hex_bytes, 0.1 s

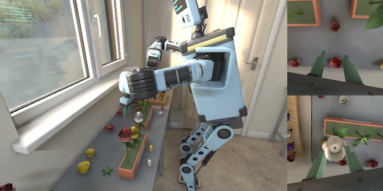R 23 379 1036, -17 99 -2, 14 0 -99, 41. L -114 440 777, -16 98 8, -44 0 -90, 36. Base. Camera 590, -1 39 92, 100 3 0

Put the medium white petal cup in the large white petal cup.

80880182E800800800A79800800800800800800AC2800800800
